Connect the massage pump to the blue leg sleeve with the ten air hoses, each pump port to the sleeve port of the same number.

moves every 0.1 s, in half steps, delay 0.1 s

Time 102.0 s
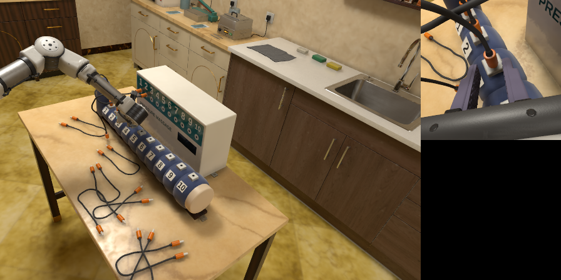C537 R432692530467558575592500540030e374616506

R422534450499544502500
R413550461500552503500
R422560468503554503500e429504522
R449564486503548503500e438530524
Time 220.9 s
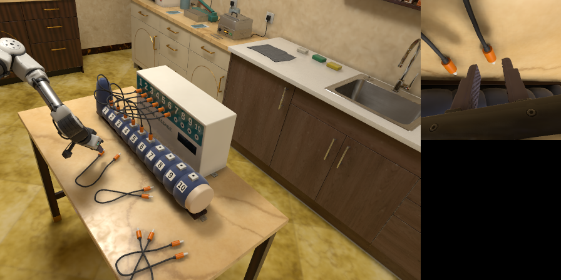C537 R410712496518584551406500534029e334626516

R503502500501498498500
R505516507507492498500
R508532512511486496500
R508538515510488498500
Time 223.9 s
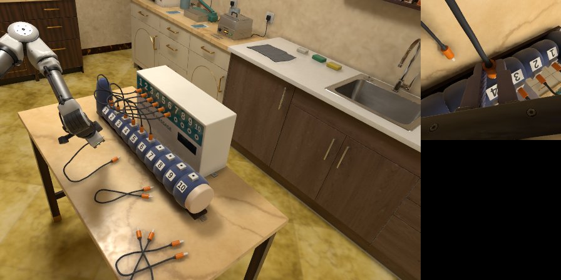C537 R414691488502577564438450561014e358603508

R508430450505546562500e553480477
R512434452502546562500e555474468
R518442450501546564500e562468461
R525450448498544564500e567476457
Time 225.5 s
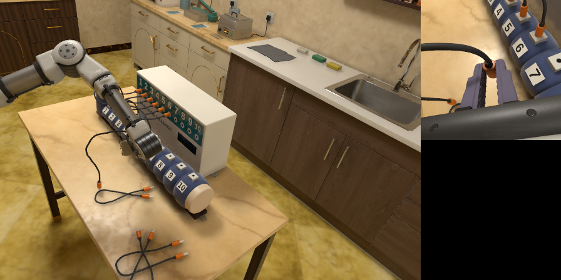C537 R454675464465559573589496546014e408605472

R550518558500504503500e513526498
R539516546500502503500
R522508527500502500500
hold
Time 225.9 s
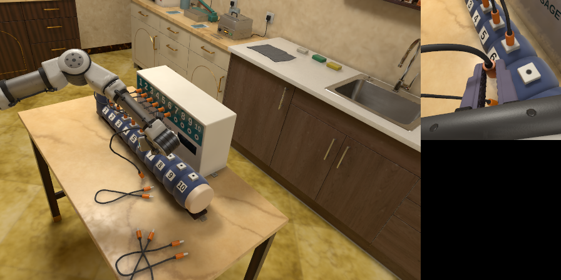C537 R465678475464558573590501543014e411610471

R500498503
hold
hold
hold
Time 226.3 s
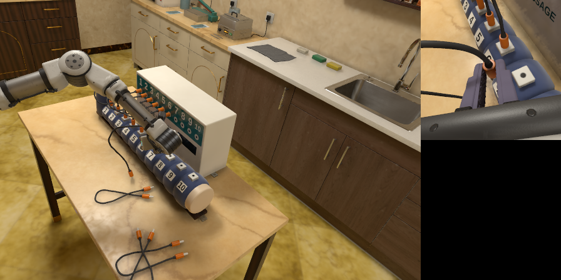C537 R466679477465559573590500543014e411611471

hold
hold
hold
hold
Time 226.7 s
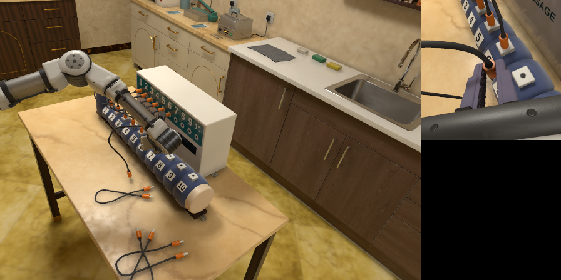C537 R466679477465559573590500543014e411611471

R519502508
R540506518502500501500
R547510522
R541512519
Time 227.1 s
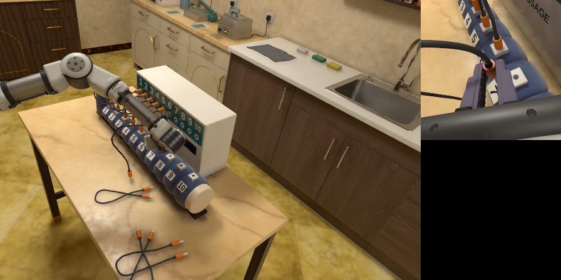C537 R470679479465558573590500543014e413613469

R527514512
R512518505
R504518501
R500518500e504506495
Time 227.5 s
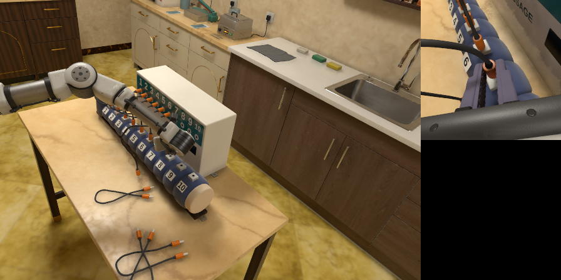C537 R476682481465558574590500543014e416618466

R500516500e502502494
R503520500
R502526501
R502532501
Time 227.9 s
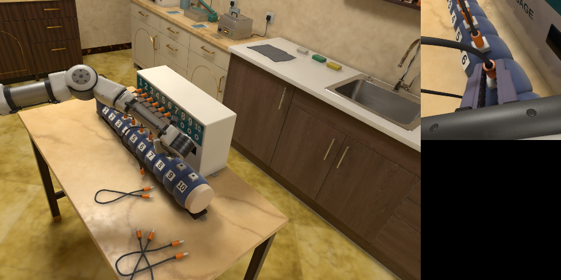C537 R476685482464557574590500543014e417620465

R502530501496502499500
R502538501494502498500
R502544501
R502550501491500498500
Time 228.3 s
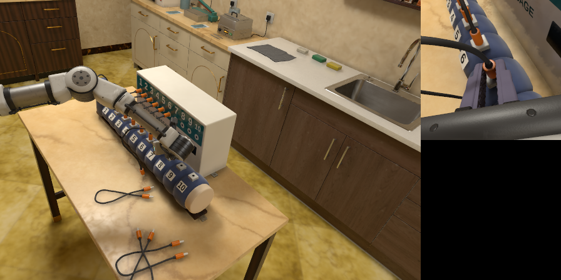C537 R476686482465556575590499543014e417621465

R502550501
R502540501
R503530500493502499500
R503520500494502500500
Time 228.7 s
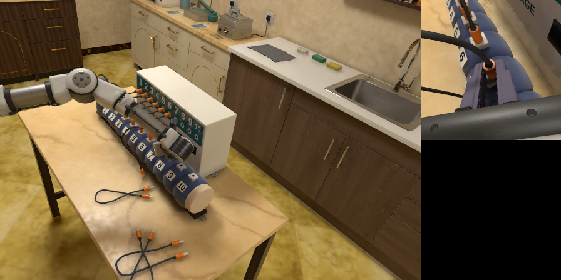C537 R476687482464557574590499544014e417622465

R503512500
R503506500497502500500
R503504500
hold
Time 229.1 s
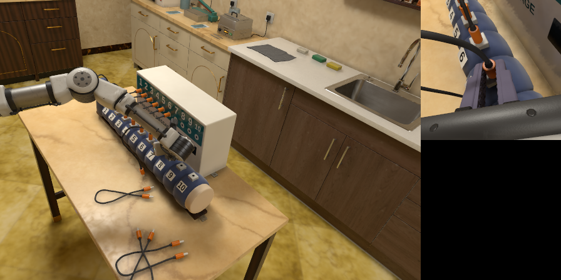C537 R476687482464557574590500543014e417622465

hold
R503500500
R503498500498502499515
R503496500
hold
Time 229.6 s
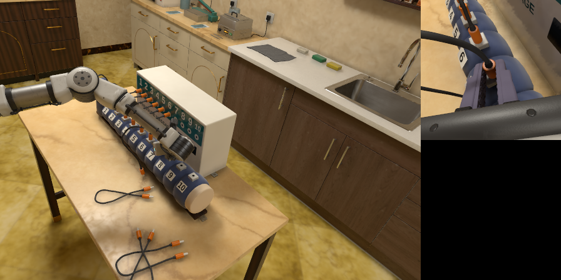C537 R476687482465557574590501543014e417621466

hold
hold
R501500498500500500500
R500502497
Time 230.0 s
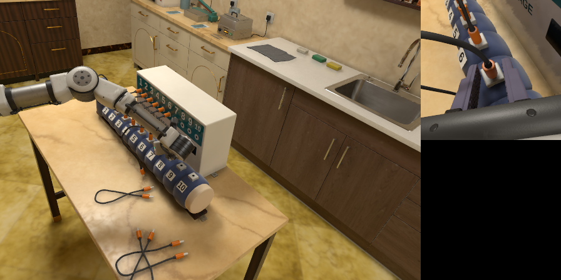C537 R477686482465558574590500543029e417621465

R506500484
R507500470500502500500
R486504449500514500500e498478496
R456510437498528499500e483458520
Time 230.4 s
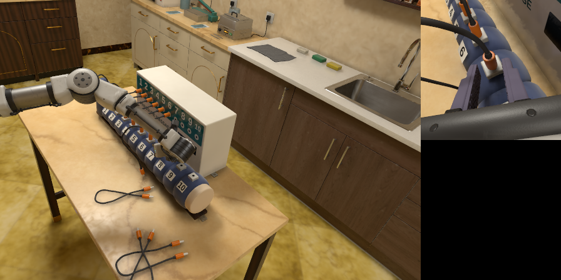C537 R476687475468558575592500539029e418620464

R425516440498538499500e466446540
R405528451500544500500e461452546
R400548476503548503500e463464544
R409564499504550501500
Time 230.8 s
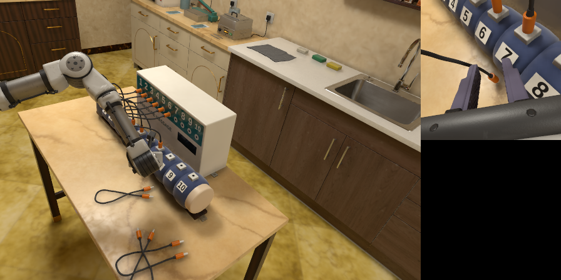C537 R459692465493557582600500509029e410610472

R434570523504542501500
R463562534503530503500
R487540528502516501500
hold
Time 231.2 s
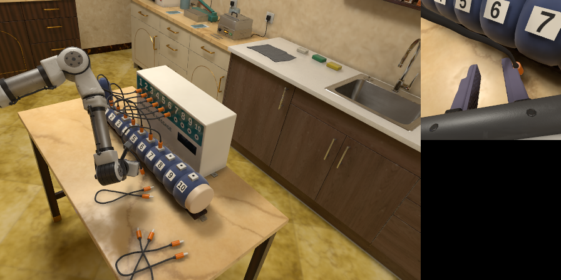C537 R449704470511554583599500487029e407611478

hold
hold
hold
hold
R512510492495510490500
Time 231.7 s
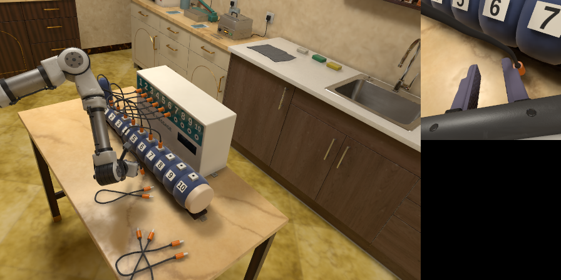C537 R449705471512555583599500486029e406612479

R523520482490518481500e491514516
R528524479488522477500e487530528
R530524483488520477500
R527526496491516482500
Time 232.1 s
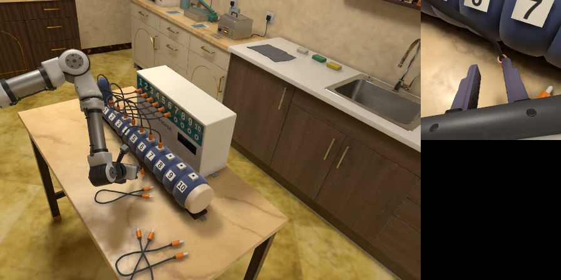C537 R454708468529557577596486475029e405615482

R521524510495510490500
R516522519498504496500
R513520522e491524516
R512520523e484536528
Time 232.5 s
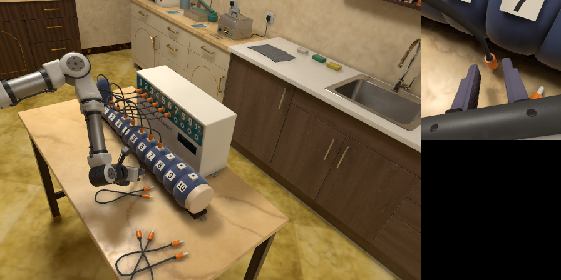C537 R458713470537557573593479470029e404618485

R510518522
R506510515
hold
hold
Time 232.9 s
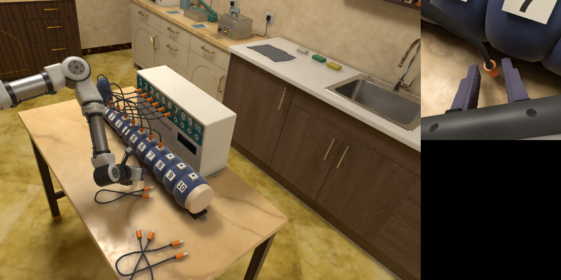C537 R460716473537557573593479470029e402623488

R500500500500500500471
hold
hold
hold
hold
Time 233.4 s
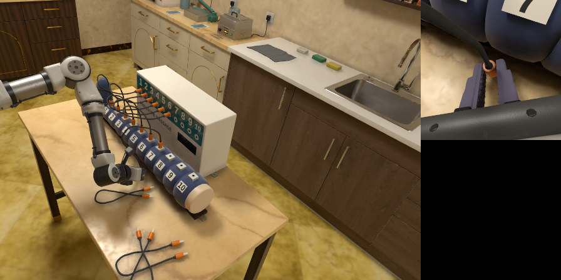C537 R460716473537557573593479470014e402623488

hold
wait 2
R497480495497498495500
R493460489493492489500
R492438485484484476500
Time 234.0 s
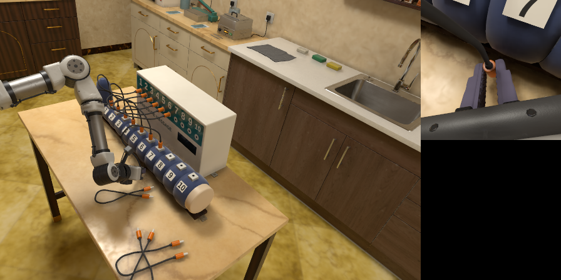C537 R459712472537558573593475472014e400621489

R492430485474474462500
R493428486466466453500e456482534
R495436488463460448500e458496535
R495444490461458447500e456508536
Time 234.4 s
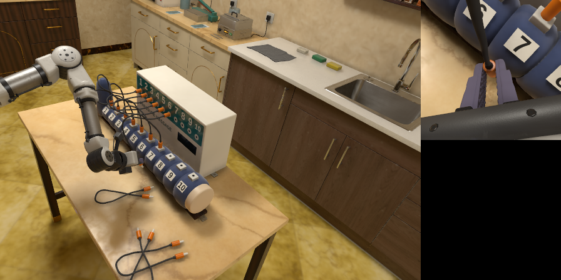C537 R458699470539561569585448497014e394618494

R496450492459458447500e455518535
R496454492459456447500e459528533
R495454490457454448500e463532529
R495452490456454450500
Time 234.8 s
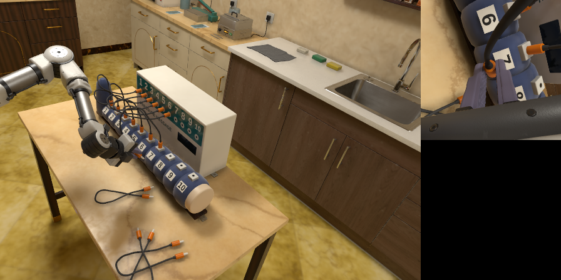C537 R457688468543565562555426540014e385621502

R496454492458452451500
R500452494456452453500e473524516
R501452496455452454500e477504512
R503450500454450456500e476510513
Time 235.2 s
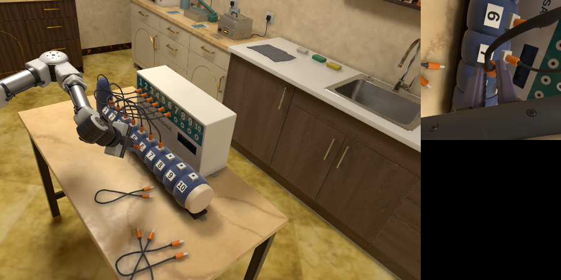C537 R456678466546570555509434575014e378628506

R508450506454448456500e477506512
R516452519454448459500e475500511
R525448529454450461500e474508512
R540454552460456466500e477526512
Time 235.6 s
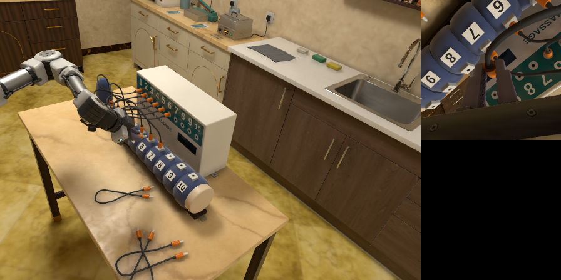C537 R459667469548573548463467587013e373629509

R555464575466462472500e482532509
R557486587474470478500e482532509
R551510588482480485500e485532506
R542534580491490492500e485538506
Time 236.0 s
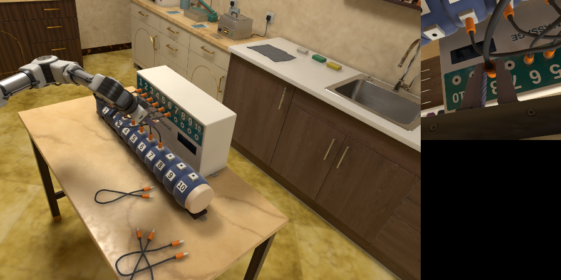C537 R469662484550575543438496578013e369635511

R530550570497496497500e487552502
R522552555e487542502
R515540541e492524501
R508524522
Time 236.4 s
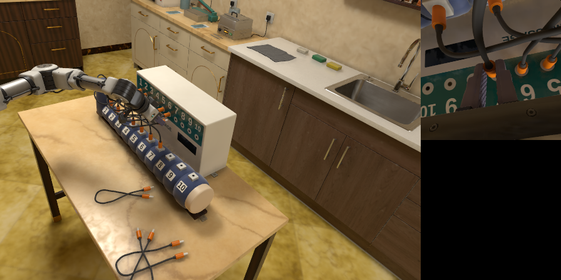C537 R476670498550575543435500576014e366643511

hold
hold
hold
R515500507499500502500
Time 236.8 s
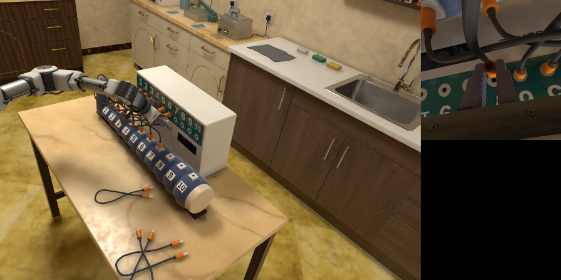C537 R476672499550575543435500576014e366645511

R528500516497500503500
R530500517
R520500514
R514500512
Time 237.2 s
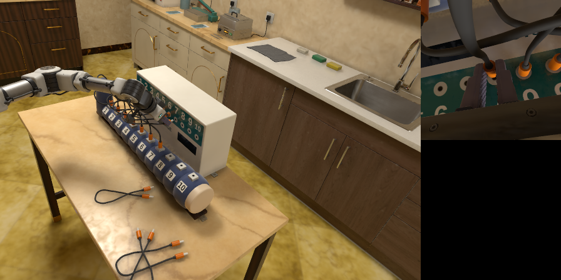C537 R481672502549576542435500576014e370644510

R514500512
R514500512
R514500512
R514502514
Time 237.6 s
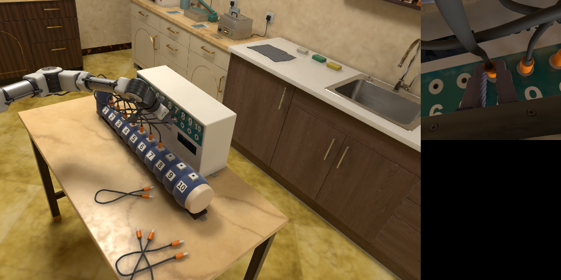C537 R484672504549576542435500576014e371644510

R516502516501500498500
R517502517503500497500
R522502521e507492498
R525502523504500495500
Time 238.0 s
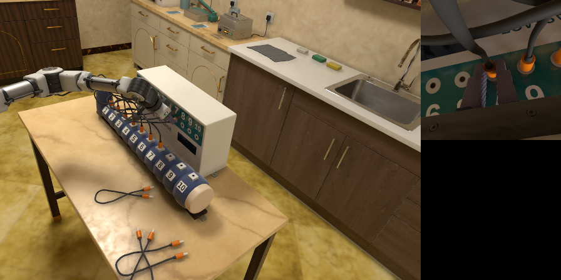C537 R485672505549577541435500576014e372645509

R528502526
R525502523
R523502522
R516502516
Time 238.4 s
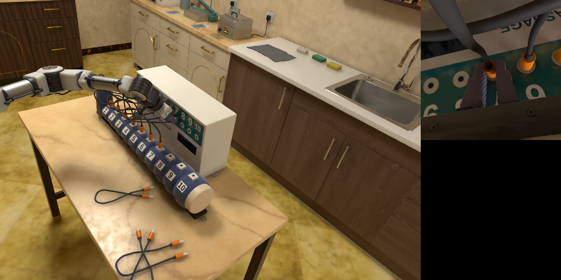C537 R486672506548577541436499577013e373643509

R508502509502500494500
R502500504501500496500
R497500500501500498500
hold
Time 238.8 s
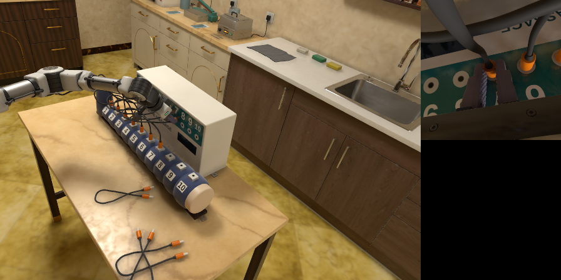C537 R486672506549577541436500577013e372644509

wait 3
R497500497
R497500497500498500516
hold
hold
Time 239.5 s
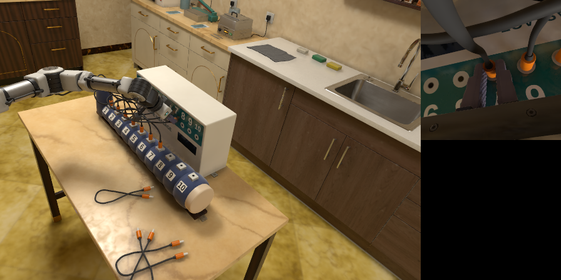C537 R486672506549576542436500577013e372644509

hold
hold
hold
R498496499497500503500
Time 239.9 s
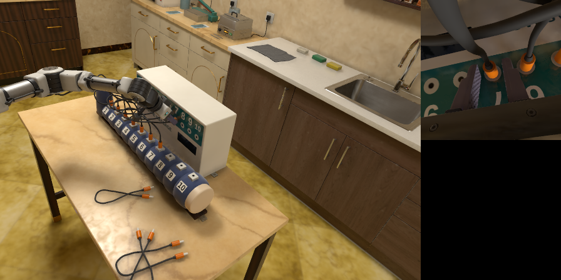C537 R485672506549576542435500576029e372644509

R494476495490500512500
R486450491479500524500
R479424485469498537500
R474408478463498544500e557420470
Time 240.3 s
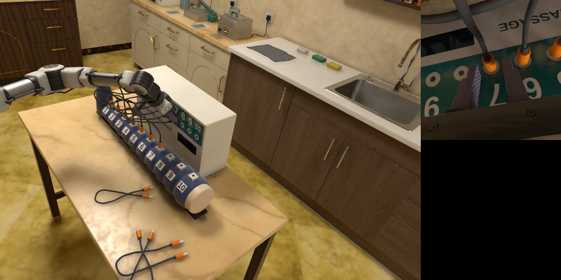C537 R483666505539585534435500576029e377637507

R471400473459500549500e565400458
R468400470459500546500e554388451
R452410457464500540500e529394459
R433428443473500532500e494410479
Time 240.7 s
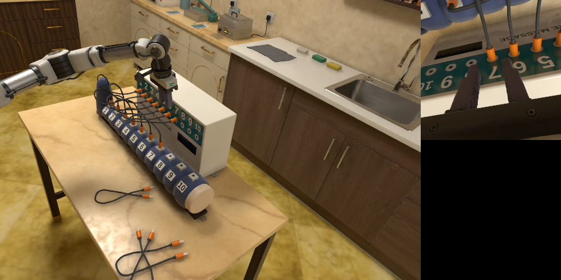C537 R478648500512599510436500576029e386621500

R416458429483500520500e453438510
R405484420e428472533
R399498418e421492541
R402500417e429498534
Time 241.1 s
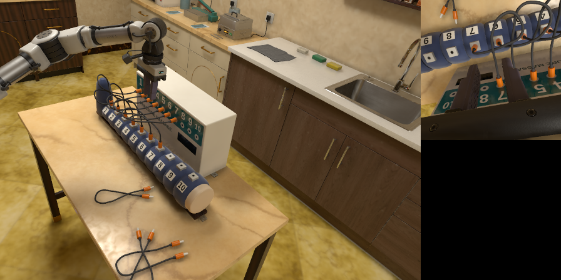C537 R462638486496600497436500577029e379607501

R416500429e442498525
R434500445
R462502468
hold
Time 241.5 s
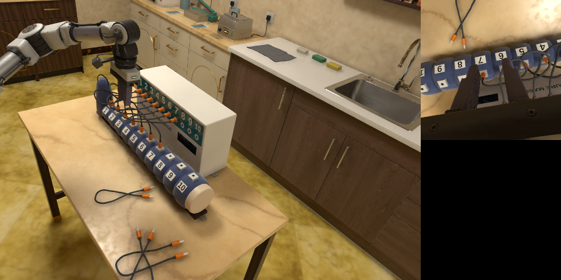C537 R443637470496600497436499577029e366606506

hold
hold
hold
R500500500 B500497500
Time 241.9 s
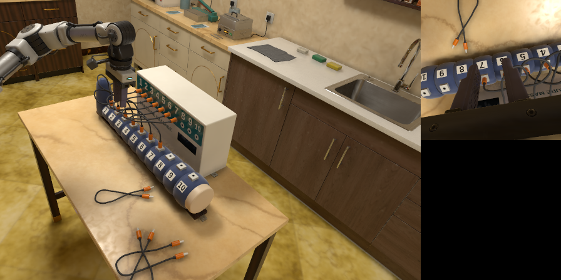C537 R442637470496600497436500577029e366606507

B501491500
B501484500
B501477500
B502471500
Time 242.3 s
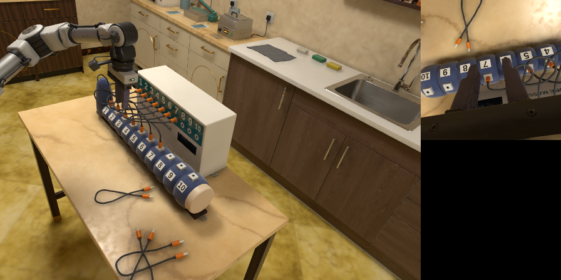C537 R445637467496600497436500577029e368606504

B502467500
B502463500
B502460500
B503458500
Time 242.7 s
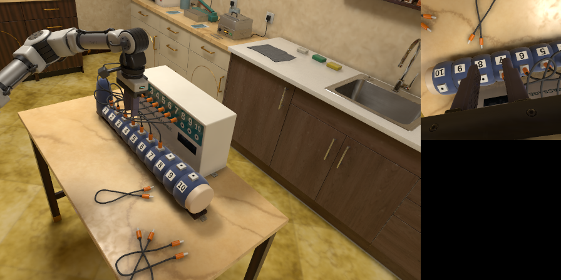C537 R455637456496600497436500577029e378606495

B503458500
B503458500
B503459500
B502462500
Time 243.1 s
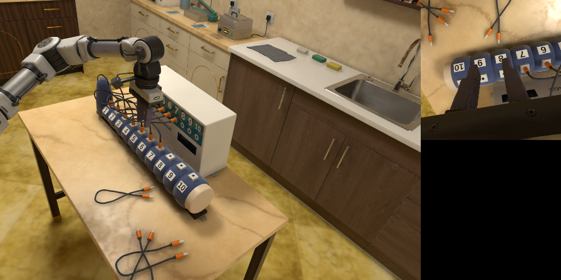C537 R468637443496600497436500577029e390606482

B502466500
B502470500
B502476500
B501482500
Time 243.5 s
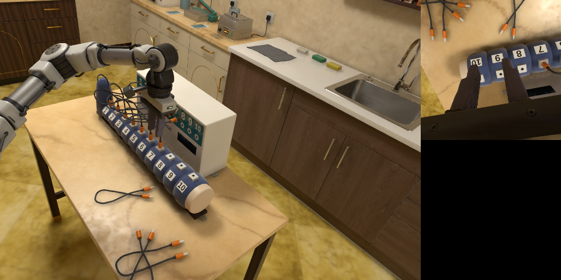C537 R477637433496600497436500577029e400606471

B501488500
hold
hold
hold
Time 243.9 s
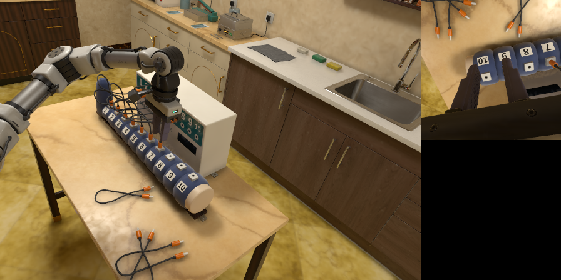C537 R480637430496600497436500577029e404606467

hold
hold
R492528509504502493500
R482556521507506485500e445512522
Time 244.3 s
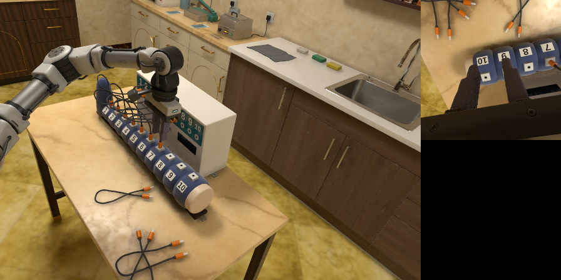C537 R480639431498600498436500577029e403608468

R470586532512508479500e414512527
R463600537516510474500e405528529
R461610540518510473500e403556531
R462610542516510472500e406580528
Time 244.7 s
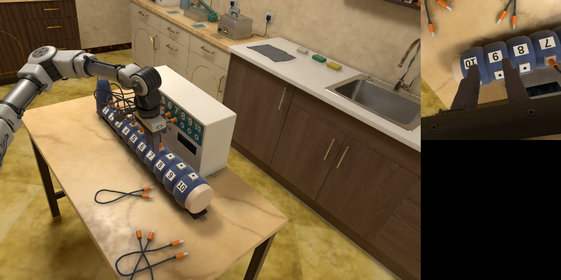C537 R474656437513599507441502580029e389611472

R462612542519510471500e408590519
R464610540520510473500e402584511
R465610538519510474500e406580499
R469612537518510476500
